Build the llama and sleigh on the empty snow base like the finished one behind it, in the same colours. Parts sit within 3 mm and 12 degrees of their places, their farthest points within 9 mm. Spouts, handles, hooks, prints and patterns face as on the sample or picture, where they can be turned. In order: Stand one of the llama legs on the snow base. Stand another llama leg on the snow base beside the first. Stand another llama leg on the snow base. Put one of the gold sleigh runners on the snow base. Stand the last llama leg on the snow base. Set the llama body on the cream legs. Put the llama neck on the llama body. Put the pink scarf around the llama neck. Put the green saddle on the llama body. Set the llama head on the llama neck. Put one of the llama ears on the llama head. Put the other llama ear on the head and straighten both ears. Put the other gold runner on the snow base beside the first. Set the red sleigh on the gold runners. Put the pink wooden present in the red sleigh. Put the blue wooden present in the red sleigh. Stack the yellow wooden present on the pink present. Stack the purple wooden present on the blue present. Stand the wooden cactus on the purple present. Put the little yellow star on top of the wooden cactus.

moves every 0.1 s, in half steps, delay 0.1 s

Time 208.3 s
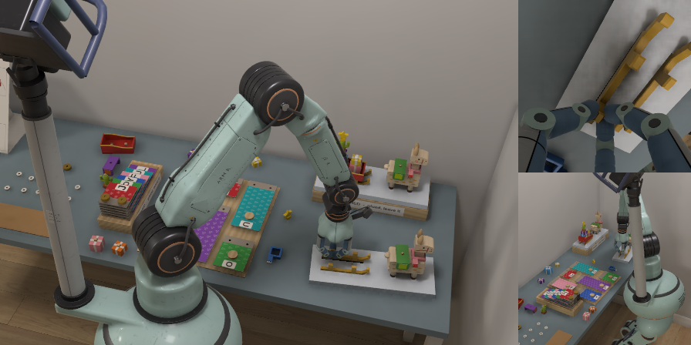C544 R547829510501600501487501401001t500486646i505504646m495504646e505691497

R500506500
R500506500
R500506500
R500506500
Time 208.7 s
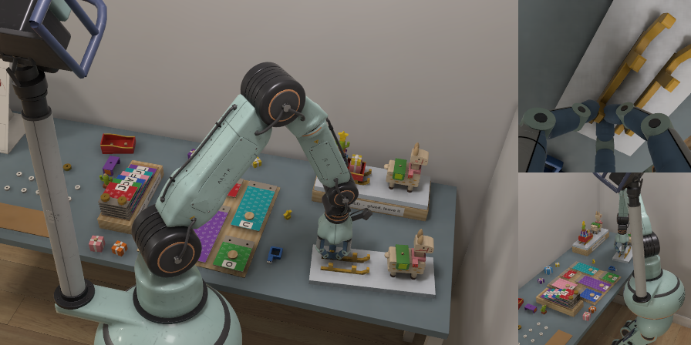C544 R547831510501600501487501401001t500486646i504504646m495504646e506692497

R500510500
R500512500
R500512500
R500518500
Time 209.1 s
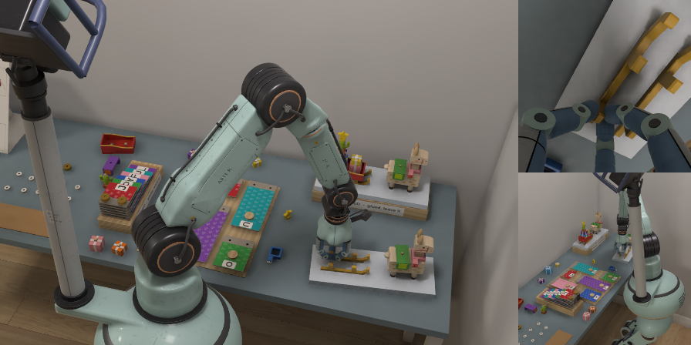C544 R546832510502600501488502401001t500486646i504504646m495504646e507692498

R500522500
R500522500
R500522500
R500524500
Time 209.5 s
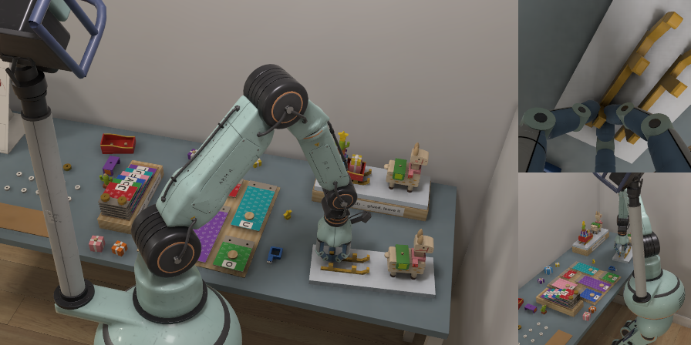C544 R547834510502600502487502401001t500486646i504504645m495504645e508694498

hold
R502500500500500500500
R500500500
hold
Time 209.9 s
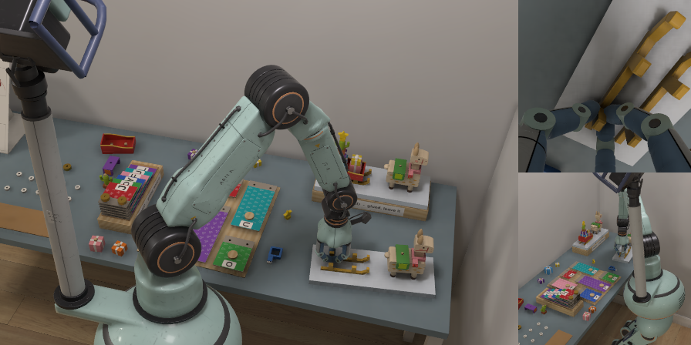C544 R547834510502600502487502401001t500486646i504504645m495504645e508694498

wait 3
Rt500517490i478486481m523485480
Rt500492500i509504501m491504501
Rt500489500
R500502502t500488499i510504501m491505501
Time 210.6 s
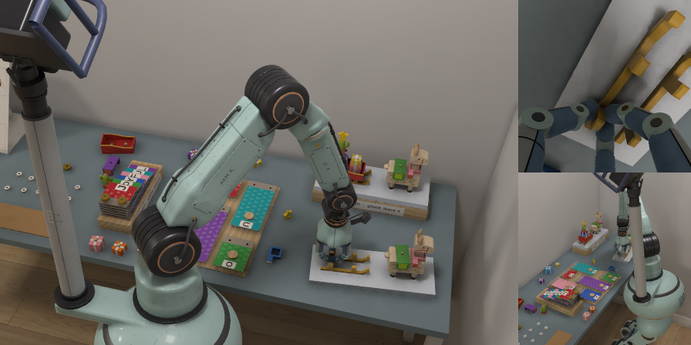C544 R547834510502600502487502401010t500481645i508506645m491505645e508694498

Rt500495500i508503502m491504502
Rt500504500i511504502m489506502
Rt500507500i512505502m488506502
Rt500506500i512506502m488506503
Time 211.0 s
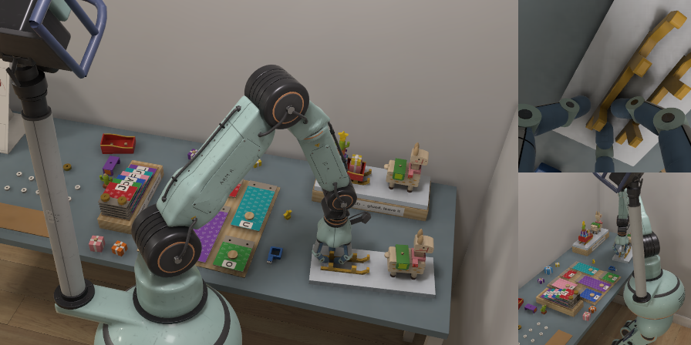C544 R546834511502600502487502401022t500478645i515508646m484509646e508694498

Ri509505502m492504503
R500504498500500502500i503503502m498501503
hold
hold
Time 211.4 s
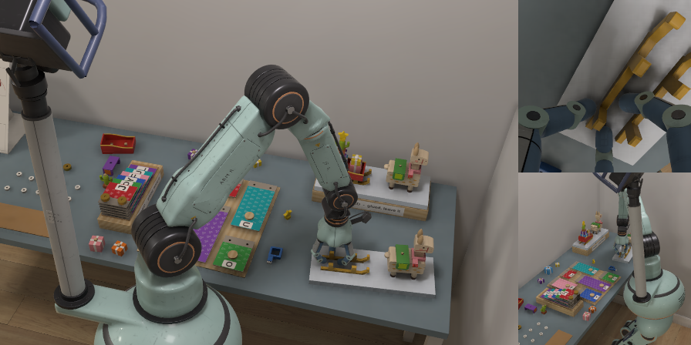C544 R547834511501600501488501401028t500482645i522512647m480511647e508694498

R498486500t500501500m510496498
R502466500m514495496
R519448498500502500500t500500501m509496497
R533448498498504501500t500499501m501499499
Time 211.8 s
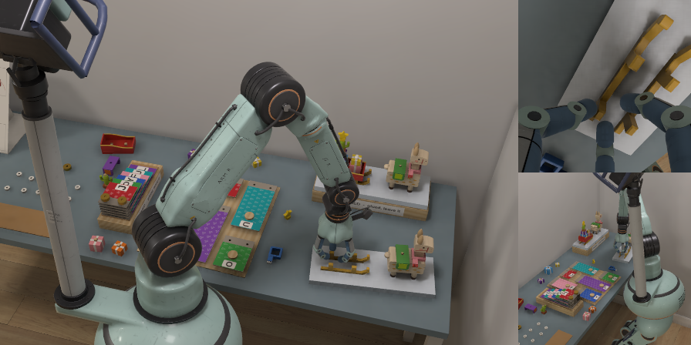C544 R548827510501600501487501401021t500483645i522513648m490507645e505690496

R531472499t500498501m495501501
Rm495502501
R502504500
hold
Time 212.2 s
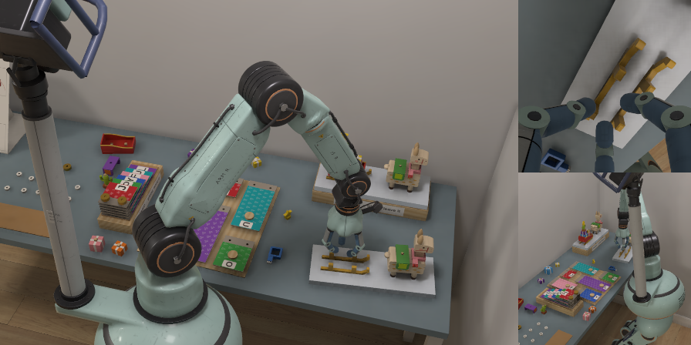C544 R552824510500600500486500401025t500481646i522513649m486508646e505690495

R502498500
R508496500
R512498501
R510510502
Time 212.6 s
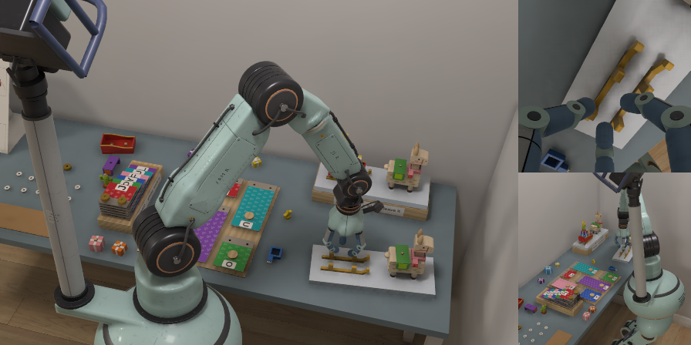C544 R553823510500600500486500401025t500481646i522513649m485509646e505690495

R508516502500502500500
R504510501
hold
hold
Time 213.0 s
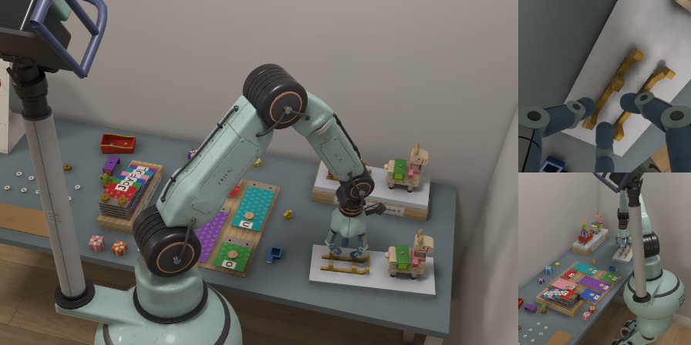C544 R554825511500600500485500401025t500481646i522513649m485509646e507692496

Rt500511500i489494498m508495500
Ri491495500
Ri491495500
Ri491494499
hold
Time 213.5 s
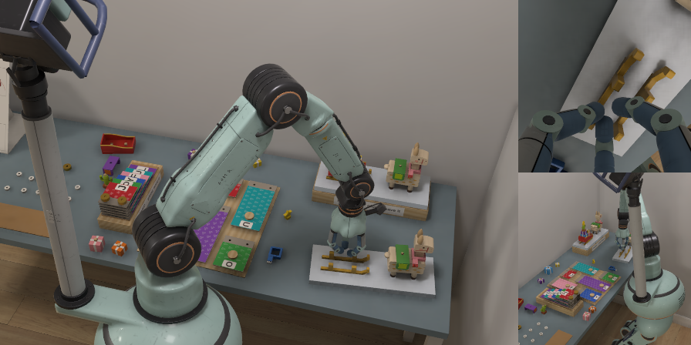C544 R554825511500600500485500401006t500491646i514508648m492504647e507692496

hold
Rm501500500
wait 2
R500504500t500503499i495497498m504498498
R500508500t500511494i484491490m515491490
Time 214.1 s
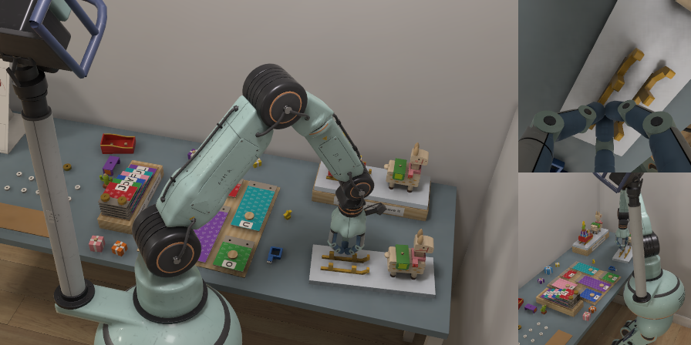C544 R554825511500600500485500401001t500492646i508504647m492504647e507692496

R500510500t500521487i473485478m526485479
R500510500t500516490i479488484m520488485
R500512500t500509495i487493491m512493492
R500512500t500501499i496498498m503498498
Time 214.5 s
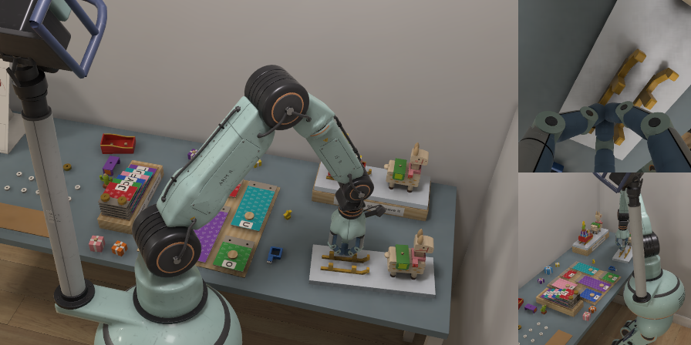C544 R554828511500600500485500401000t500494645i506503646m495503646e508693496

R500510500t500501499i497499498m502499498
R500510500t500501499
R500512500m503498498
R500512500
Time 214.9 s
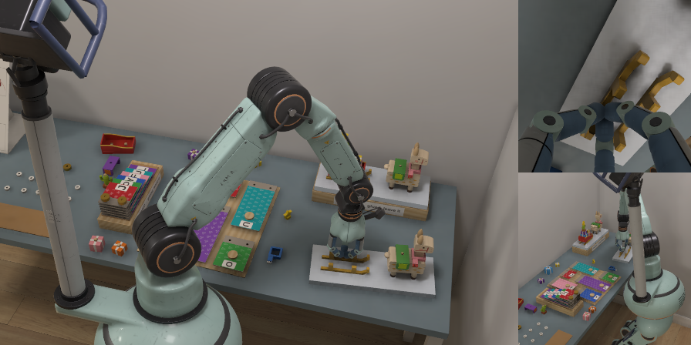C544 R554830511500600500485500401000t500492646i507504646m493504646e509695497

R500510500
R500510500t500502501i498499501m502499501
R500512500
R500512500t500503501i498499501m503499501
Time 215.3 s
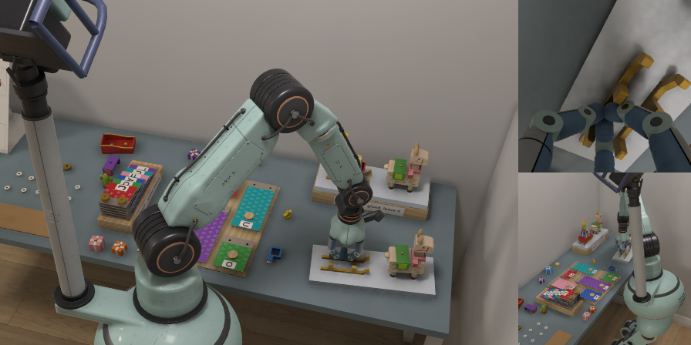C544 R554832511500600500485500401000t500492647i506504647m493504647e510696497

R498516500t500503498i497499498m504498498
R498522500t500505497i495498497m505497497
R502502500
Ri494498498m505498498
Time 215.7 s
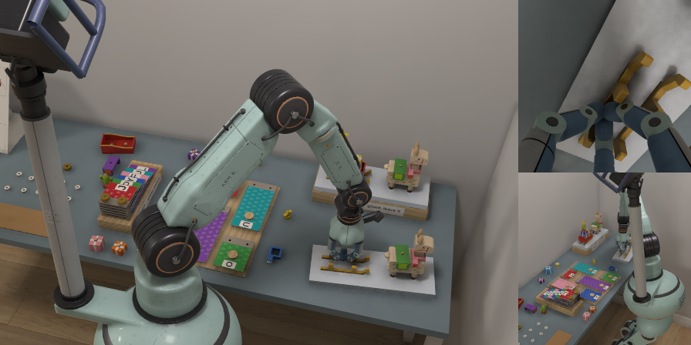C544 R554833510501600500485500401000t500492647i507503646m493503646e511696497

hold
hold
hold
Rt500504498
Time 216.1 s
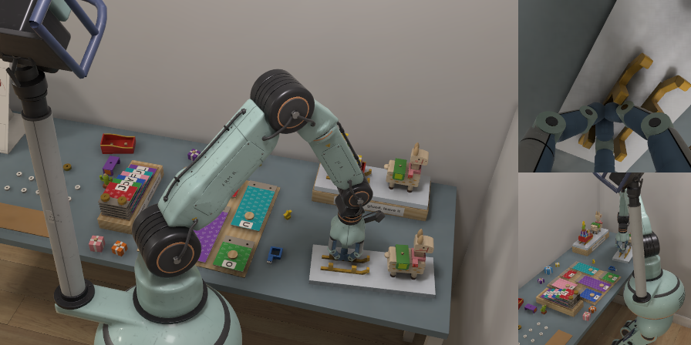C544 R554832511500600500485500401000t500492647i506504647m493504647e510696497

hold
R498496500
R498488500
R500486500
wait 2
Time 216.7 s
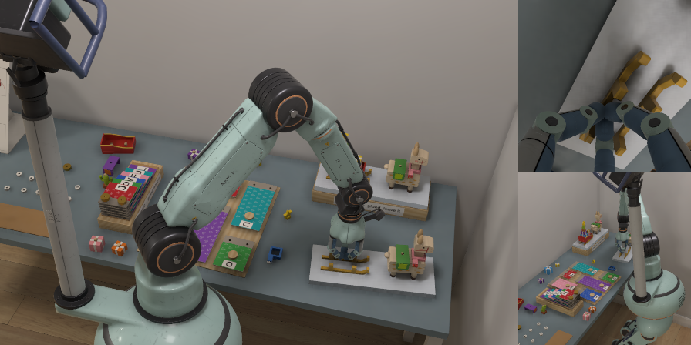C544 R554830511500600500485500401000t500492647i506504647m493504647e509695497

R500496500
R500480502t500499499i499500499m501500499
R495464505500498500500t500481502i515509502m485509502
R471456520500490500500t500469501i528517501m471517501
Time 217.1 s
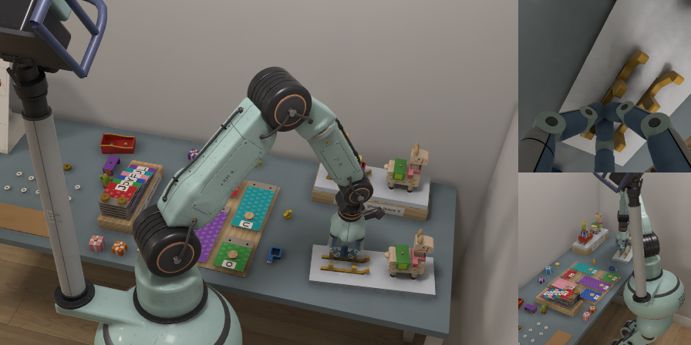C544 R554827511500600500485500401001t500491647i507504647m493504647e507692496

R444458538500484500500t500468500i534520500m467519500
R421470555500478500500t500475498
R406482566501472502500i514508498
R399490570501470502500
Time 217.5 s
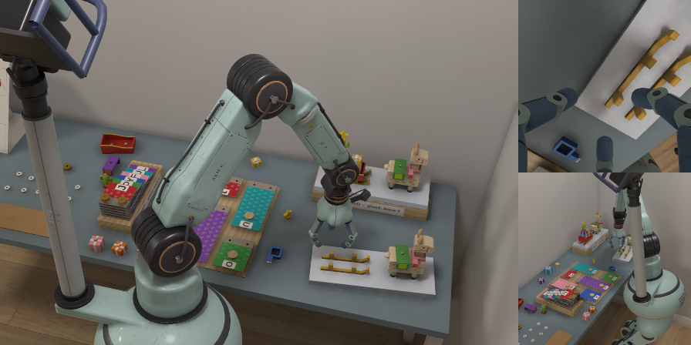C544 R540820520501600500499500400072t500456647i538523648m462522647e494685499

R401492569502472500500t500498500i501500499
R401490569502470500500
R401490569501470502500
R399492570501470502500
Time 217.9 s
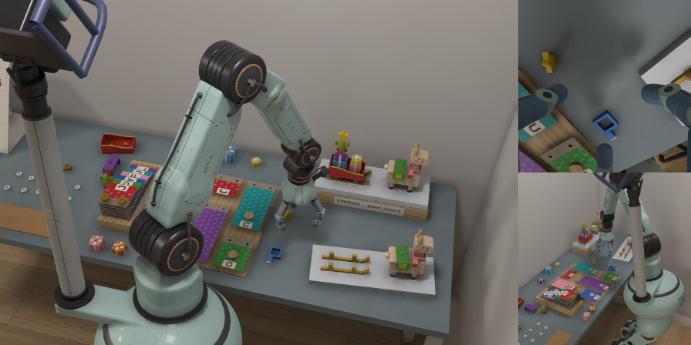C544 R518818535500600501521501402079t500452647i541524646m459524647e482681504

R399494570502472500500
R399494570504472501500
R399494570503470503500
R401494569501470502500
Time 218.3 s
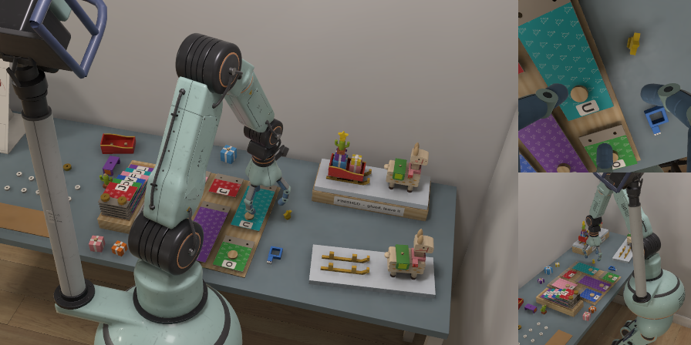C544 R495816550500600502542502409079t500452647i541524646m459524647e471680509

R401494571502472500500
R401494571502472500500
R401496569501470502500
R403498571504470501500
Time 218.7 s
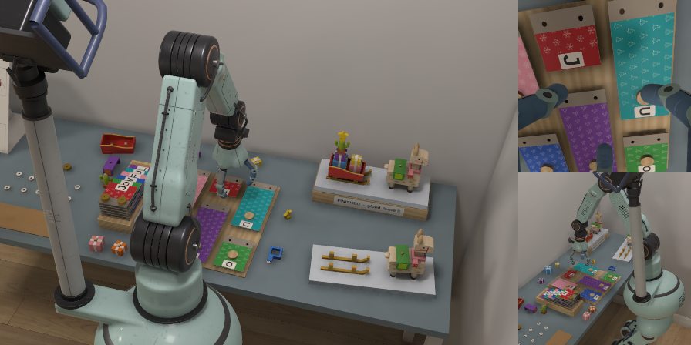C544 R476815563500600503559502419079t500452647i541524646m459524647e464681513

R400498573504470501500
R399498570502472500500
R401498571502472500500
R401500571504470501500
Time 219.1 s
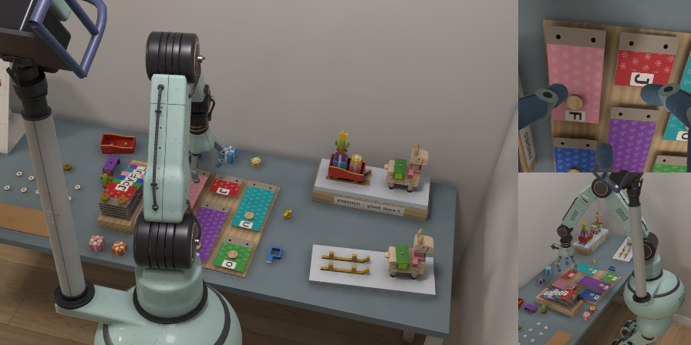C544 R453814578499600504576503435079t500452647i541524646m459524647e455685519

R401500569504470501500
R399500570502472500500
R401500571502472500500
R398504572504470501500
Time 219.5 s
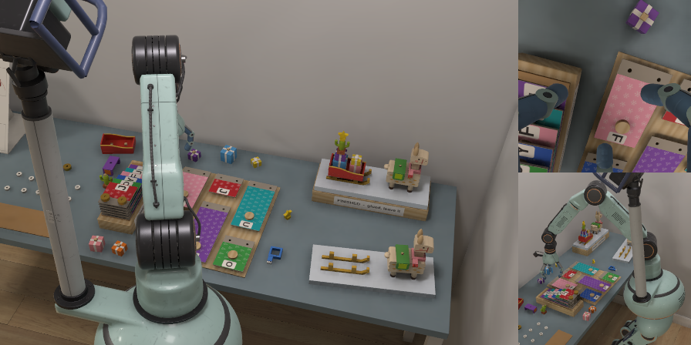C544 R428814595499600505589503455079t500452647i541524646m459524647e442695529

R401506571504470501500
R401510569502472500500
R401516569502472500500
R404522567504472499500
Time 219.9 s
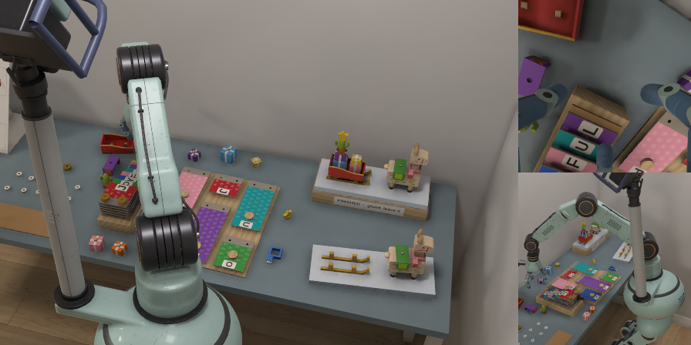C544 R408815608498600506596503474079t500452647i541524646m459524647e433704536

R403526569504472499500
R410528565504474501500
R423530553504478501500
R450532535502484500500
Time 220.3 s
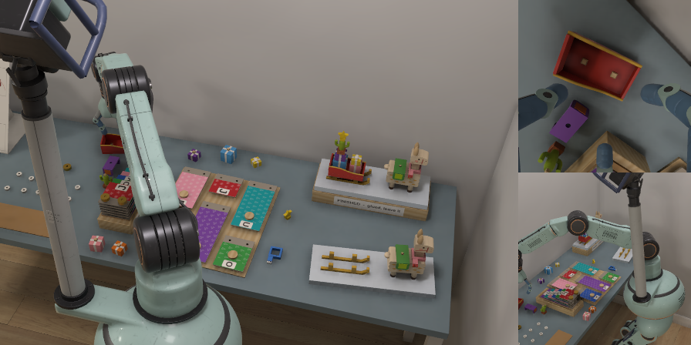C544 R385821623497600507600503497079t500452647i541524646m459524647e419731545

R477532517502492500500
R494522509
hold
hold
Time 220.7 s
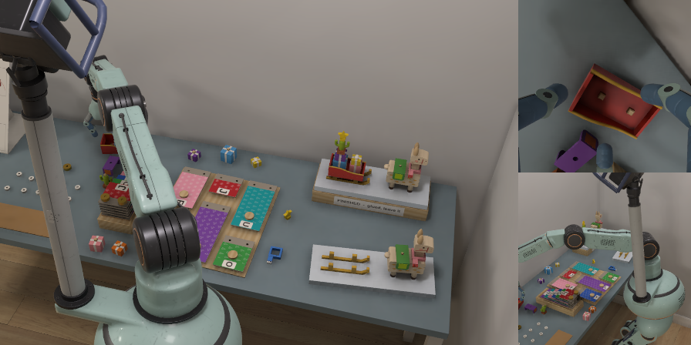C544 R380826627497600508600503502079t500452647i541524646m459524647e417739546

R500500500
R500502500
R502510500500502500500
R504520501500504500500
